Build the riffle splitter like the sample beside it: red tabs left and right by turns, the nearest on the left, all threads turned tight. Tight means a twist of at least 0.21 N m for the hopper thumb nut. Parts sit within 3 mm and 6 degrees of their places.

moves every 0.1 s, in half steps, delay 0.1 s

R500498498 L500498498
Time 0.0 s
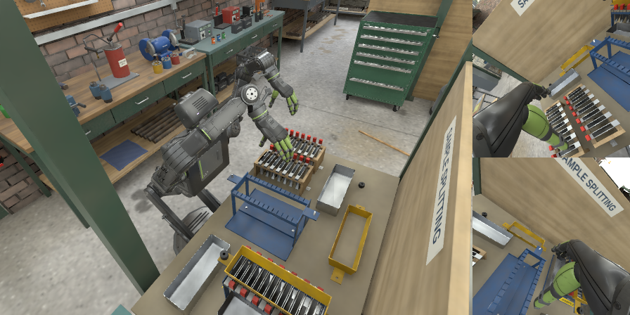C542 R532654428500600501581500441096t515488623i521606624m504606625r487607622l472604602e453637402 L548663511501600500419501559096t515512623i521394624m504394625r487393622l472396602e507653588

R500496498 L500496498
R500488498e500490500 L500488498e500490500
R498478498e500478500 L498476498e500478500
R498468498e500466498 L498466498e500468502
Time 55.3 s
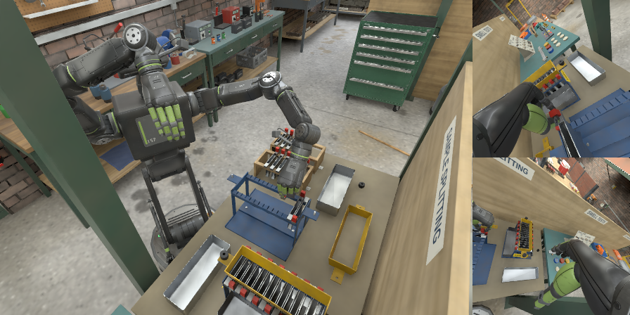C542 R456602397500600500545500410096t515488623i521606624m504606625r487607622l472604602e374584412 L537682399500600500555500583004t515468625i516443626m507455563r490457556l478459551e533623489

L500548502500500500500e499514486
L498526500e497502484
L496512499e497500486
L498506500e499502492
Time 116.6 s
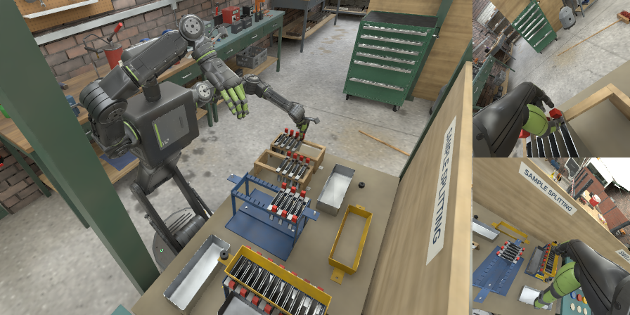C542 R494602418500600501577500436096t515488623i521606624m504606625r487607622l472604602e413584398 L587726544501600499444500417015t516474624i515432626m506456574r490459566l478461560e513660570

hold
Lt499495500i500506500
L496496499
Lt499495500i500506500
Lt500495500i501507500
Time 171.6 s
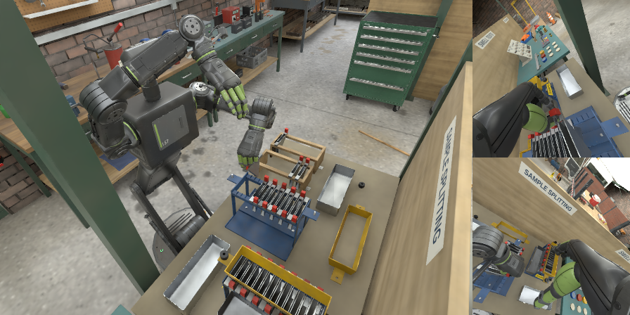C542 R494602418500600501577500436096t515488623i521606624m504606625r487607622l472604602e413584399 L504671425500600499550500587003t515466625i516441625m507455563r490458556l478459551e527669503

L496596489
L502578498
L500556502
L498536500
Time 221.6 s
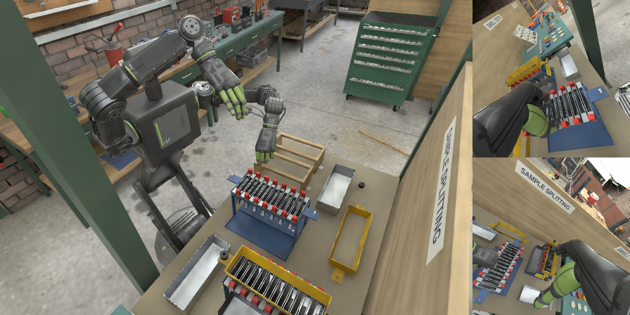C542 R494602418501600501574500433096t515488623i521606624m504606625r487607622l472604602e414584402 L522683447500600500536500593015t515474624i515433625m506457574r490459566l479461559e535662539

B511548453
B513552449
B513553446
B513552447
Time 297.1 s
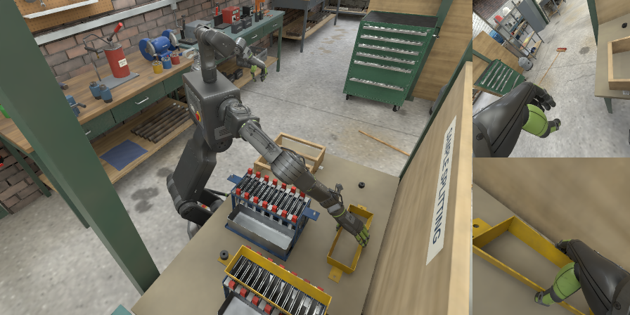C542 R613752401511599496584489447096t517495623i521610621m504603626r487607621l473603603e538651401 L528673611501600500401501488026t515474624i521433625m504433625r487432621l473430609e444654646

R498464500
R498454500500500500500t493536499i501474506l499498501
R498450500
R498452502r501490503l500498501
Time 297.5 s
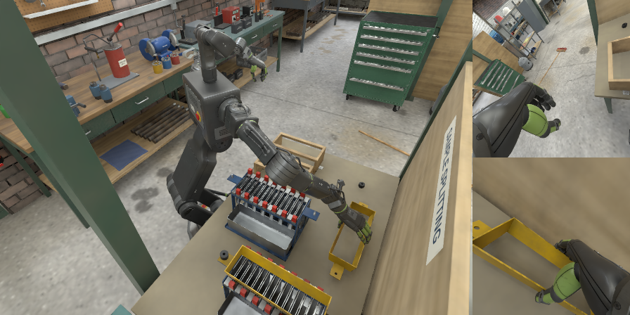C542 R613744400510599496584489447096t515497624i521611621m504604625r488608621l472600604e533649399 L528673611501600500401501488026t515474624i521433625m504433625r487432621l473430609e444654646

R498466502t496533499r500489503l500502499
R498484500
hold
Rt498533499m501474499r500487503l500499501
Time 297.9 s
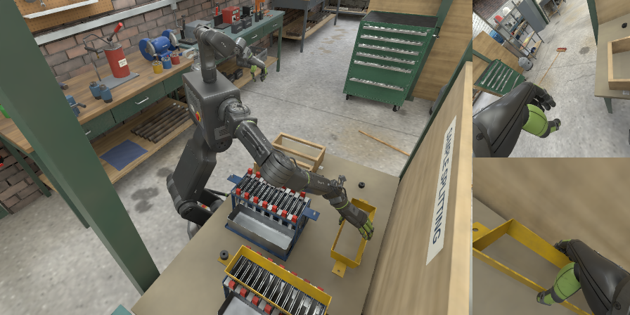C542 R613739401510599496584489447096t513497624i522611621m504604625r488609620l472601604e529648397 L528673611501600500401501488026t515474624i521433625m504433625r487432621l473430609e444654646

R498494502
R500482512
R503466526
R508454551
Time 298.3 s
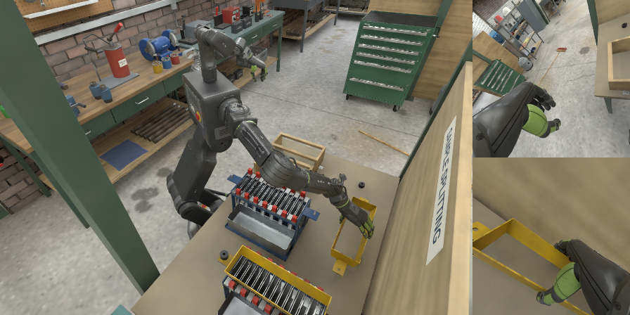C542 R614737402510599496584489447095t513498623i521611621m504604625r488608621l472599605e529648397 L528673611501600500401501488026t515474624i521433625m504433625r487432621l473430609e444654646

R515448579
R521446598t499532499i499473505l500501500
R522446604
R522444604
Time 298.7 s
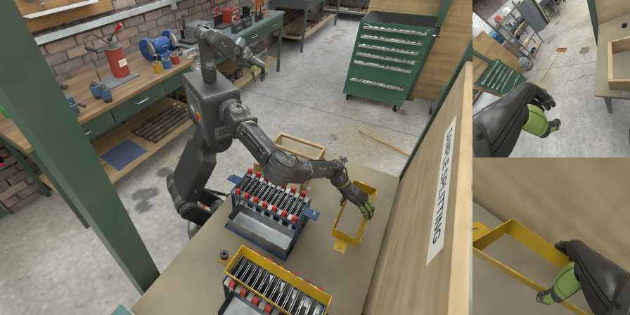C542 R618727420511599496584489447096t514497624i521611621m504605625r488609620l472600605e531648398 L528673611501600500401501488026t515474624i521433625m504433625r487432621l473430609e444654646

R520442604
R511440604
R501438604
R487436602
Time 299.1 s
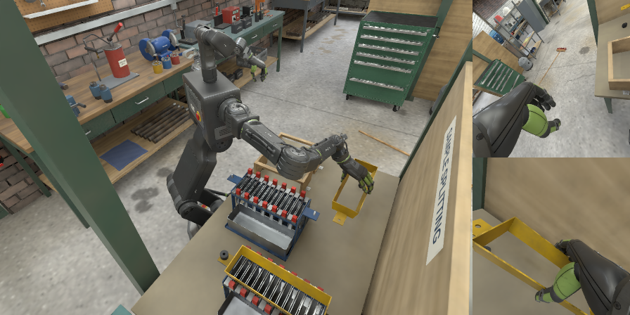C542 R622715443510599496584489447096t516497624i520613620m503606625r487609620l473599605e542648404 L528673611500600500401501488026t515474624i521433625m504433625r487432621l473430609e444654646

R476432600
R465432594
R454432588500500500500m502474499r501487503l499503499
R444434582e538480538 Le500498500
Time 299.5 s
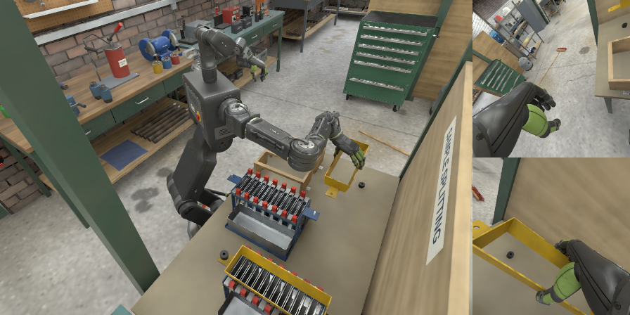C542 R616701464511599496584489447095t515498624i521611621m504604625r487608621l473598605e551647411 L528673611501600500401501488026t515474624i521433625m504433625r487432621l473430609e444654646

R438434579e539476544
R440440572t496531499i500473506m502474499l500499500e536476542
R447448563l500502499
R460458546
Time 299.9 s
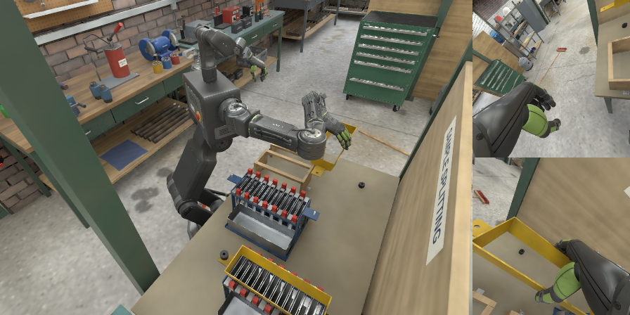C542 R604688481511599497584489447096t516497624i521612620m504605625r487609620l472600604e559642420 L528673611501600500401501488026t515474624i521433625m504433625r487432621l473430609e443654646

R471470532r500486504l500504498
R481480520l500501500
R488488510l500498501
Rr500485504l500499501
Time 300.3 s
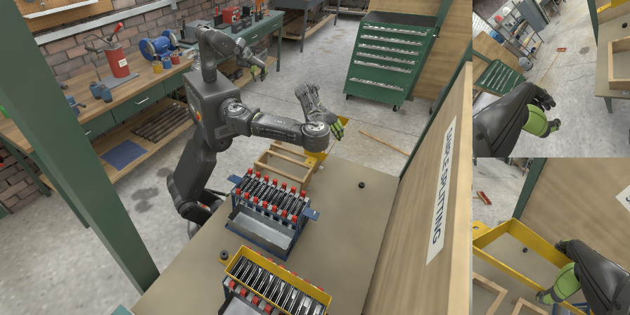C542 R598682488511599497584489447095t515497624i521611621m504604625r487608621l472603603e564640427 L528673611501600500401501488026t515474624i521433625m504433625r487432621l473430609e443654647

R498496500
hold
Rr500483504l500497501
hold
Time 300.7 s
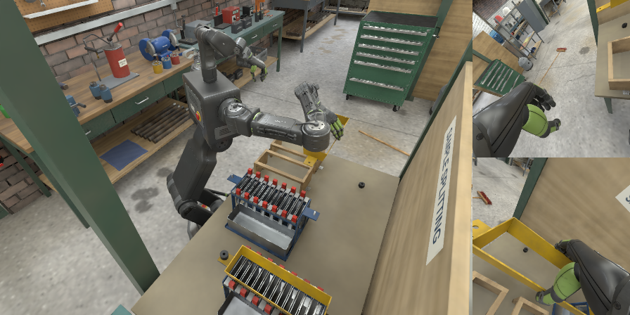C542 R598682488510599497584489447095t515497623i521610621m504604626r487608622l472601604e564639427 L528673611501600500401501488026t515474624i521433625m504433625r487432621l473430609e443654646

hold
hold
R497496496
hold
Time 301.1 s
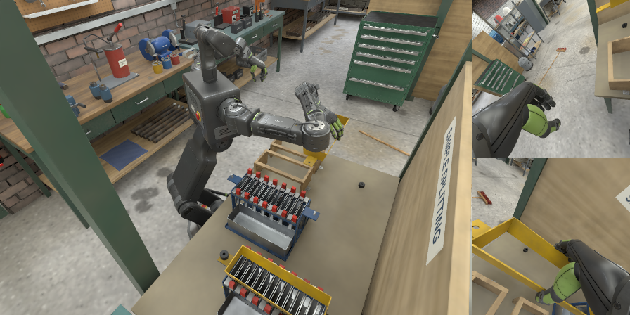C542 R598682488510599497584489447096t516496624i521611621m504604626r487608622l473596607e564639427 L528673611501600500401501488026t515474624i521433625m504433625r487432621l473430609e443654646

hold
hold
hold
B500500498
B500501493
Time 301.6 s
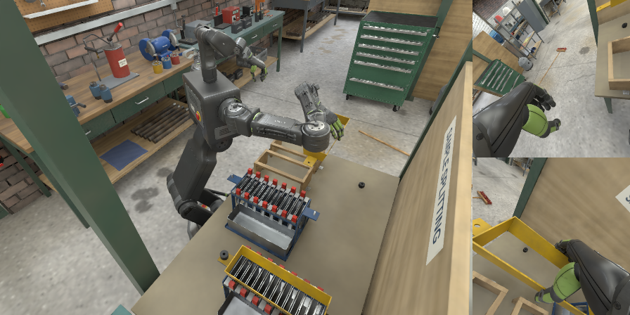C542 R598682488510599497584489447096t516496624i521612620m504605625r487609621l473596607e564640427 L528673611501600500401501488026t515474624i521433625m504433625r487432621l473430609e443654646

B499502486
B499503479
B499504472
B499505466
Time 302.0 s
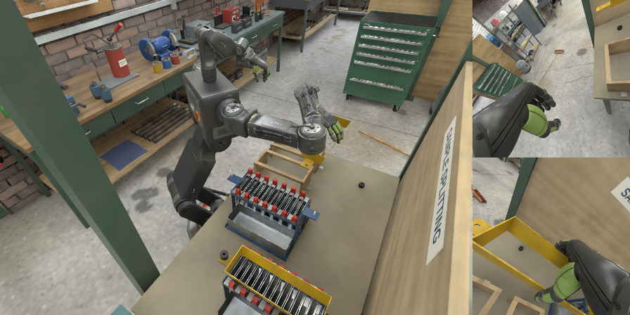C542 R596682482510599496581489442096t516496624i521612620m504605625r487609621l473596607e560640424 L532673608501600500400501493026t515474624i521433625m504433625r487432621l473430609e448654648

B499505460
B499506454
R498498500 B499507448
B499508443
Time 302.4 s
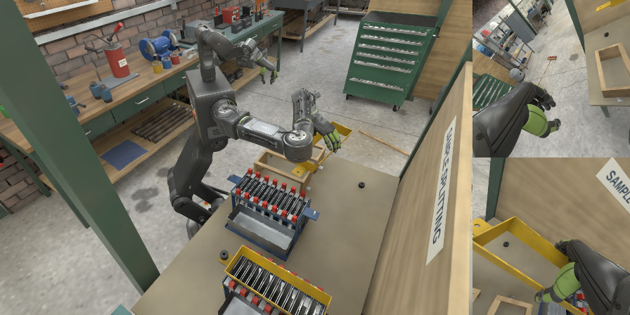C542 R589682467510599495573489432096t516496624i521612620m504605625r487609621l473596606e547640415 L542673601501600500400501506026t515474624i521433625m504433625r487432621l473430609e463654651

R496496501 B498508439
B498509435
B498509430
B498510426
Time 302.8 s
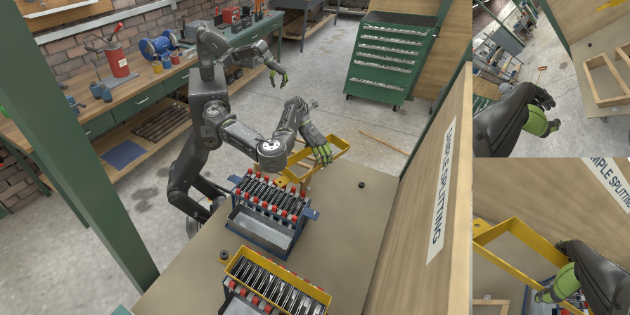C542 R575682447509599493559489420096t516496624i521612620m504605625r487609621l473596606e525640404 L555673587501600500403501525026t515474624i521433625m504433625r487432621l473430609e486654651

Rt494534499i501472506m502474500r501484504l499504498 B498510424
B498511422
B498511419
B498511418
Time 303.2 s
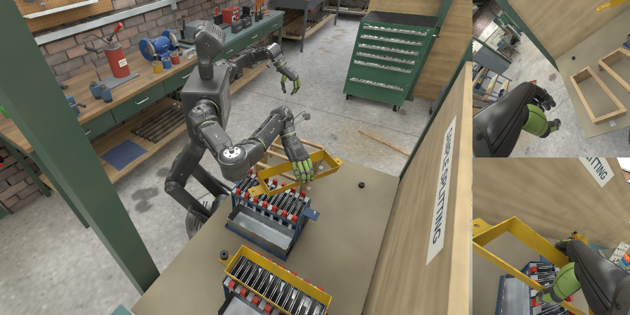C542 R553682427507599491538490408096t516495624i521612620m504605626r487609621l472597606e495640397 L567673568501600500412501547026t515474624i521433625m504433625r487432621l473430609e515654646

B499511417
B498512417
B498512417
B498511418
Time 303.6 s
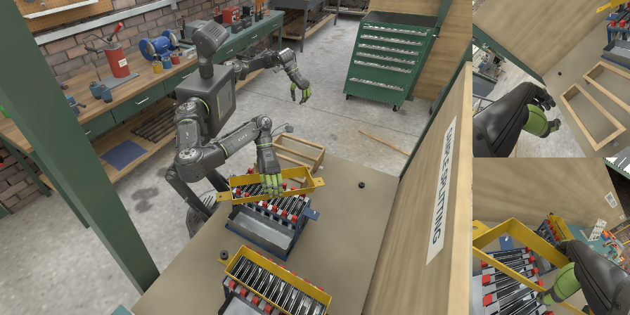C542 R526683411504599490513490401095t514497623i522610621m505604626r488608622l472598606e462640397 L575673544500600500427500568026t515474624i521433625m504433625r487432621l473430609e544654633

B498511419
B498511421
B499510424
B499510427
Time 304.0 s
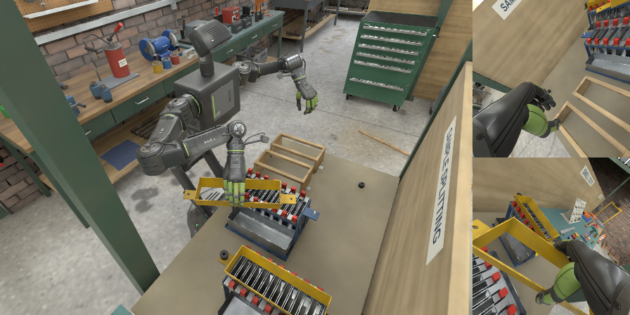C542 R496682403502599489489490401096t514495624i522611621m505604626r488609622l472598606e430640405 L576673520500600500446501584026t515474624i521433625m504433625r487432621l473430609e568654614

Rt497534499 B498509430
B498509434
B498508438
Rt497532499i499473505r500484503 B498508443
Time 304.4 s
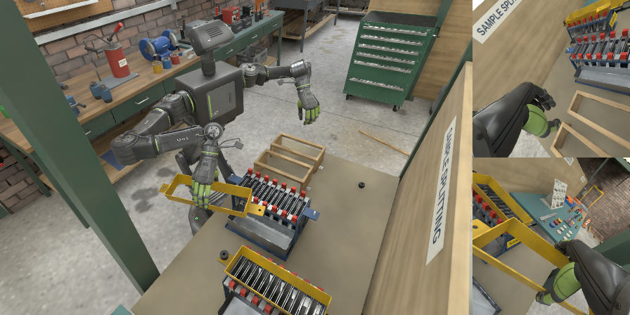C542 R469682402499599489468490406095t515497623i522610621m505604626r488608622l472598606e405640419 L572673500500600500465501594026t515474624i521433625m504433625r487432621l473430609e585654592

B499507448
B499506454
B499505460
B499505466
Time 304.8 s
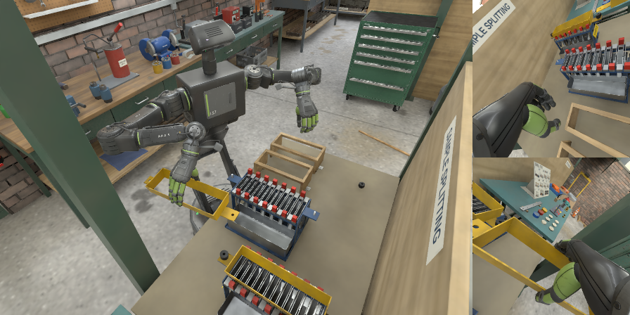C542 R450682405498599489454489412096t516497624i521611621m505604626r487608621l472598605e388640432 L567673486500600499479501598026t515474624i521433625m504433625r487432621l473430609e594654574

B499504472
B499503478
B500502485
B500501492
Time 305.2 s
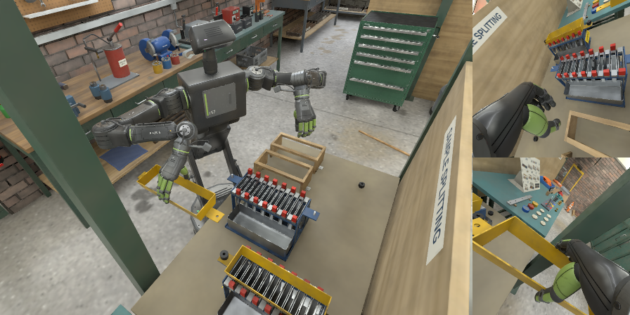C542 R440682408497599490447489416096t517496624i521612620m504605626r487609621l472599605e380640441 L563673479500600499487501599026t515474624i521433625m504433625r487432621l473430609e598654564

hold
hold
hold
R511496506500488500500
R524498508500474500500
